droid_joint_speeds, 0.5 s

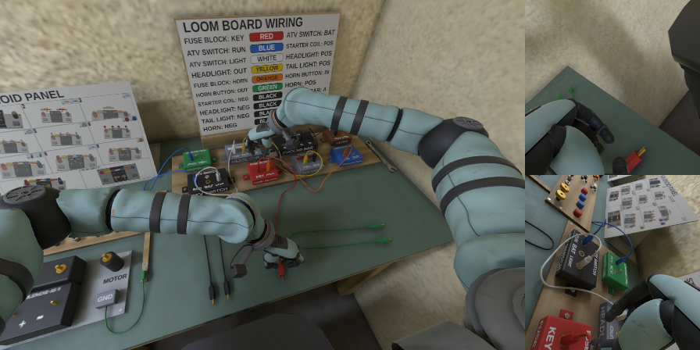R joints 73 57 -66 90 104 -58 -1, 569 -151 123, 9 -5 -99, 50 86 0, 13, tips 13 21 104, 13 57 105, 5 36 62. L joints 81 20 -88 104 95 -48 11, 266 -128 34, -15 3 -99, 19 98 0, 10, tips 14 -23 90, 14 -56 91, 5 -36 63. Torso joints 279. Base. Head -16 43. Camera 119 -24 546, 64 -20 -74, -27 -96 2

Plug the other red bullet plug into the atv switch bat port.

[0.00, 0.00, 0.00, 0.00, 0.00, 0.00, 0.00, 0.85, 0.000, 0.000, 0.000, 0.000, 0.000, 0.000, 0.000, 0.000, 0.000, -0.13, -0.06, -0.07, -0.09, -0.10, 0.05, -0.09, 0.87, 0.000, 0.000, 0.000, 0.000, 0.000, 0.000, 0.000, 0.000, 0.000, 0.000, 0.000, 0.000, 0.000, 0.00, 0.00]
